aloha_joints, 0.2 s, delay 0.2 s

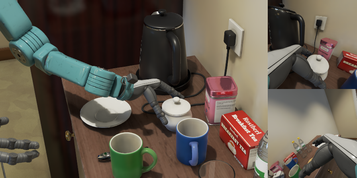R joints 7 13 -10 126 30 -53 65, 478 -88 255, 32 88 -35, 94 -33 3, 96, tips 15 -12 123, 21 106 124, 4 106 125. L joints 21 12 -14 78 -39 -67 135, 582 367 55, 77 7 -64, 9 -100 0, 96, tips 15 12 123, 21 -106 124, 4 -106 125. Torso joints 417. Camera 1006 -522 774, -44 71 -55, 86 50 -3
[0.363, 0.209, -0.251, 1.360, -0.688, -1.161, 2.357, 1.00, 0.015, 0.012, 0.123, 0.021, -0.106, 0.124, 0.004, -0.106, 0.125, 0.119, 0.231, -0.183, 2.204, 0.532, -0.919, 1.126, 1.00, 0.015, -0.012, 0.123, 0.021, 0.106, 0.124, 0.004, 0.106, 0.125, 0.417]

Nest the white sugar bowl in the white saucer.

[0.406, 0.232, -0.312, 1.256, -0.674, -1.132, 2.440, 1.00, 0.015, 0.012, 0.123, 0.021, -0.106, 0.124, 0.004, -0.106, 0.125, 0.120, 0.231, -0.183, 2.204, 0.533, -0.918, 1.126, 1.00, 0.015, -0.012, 0.123, 0.021, 0.106, 0.124, 0.004, 0.106, 0.125, 0.417]
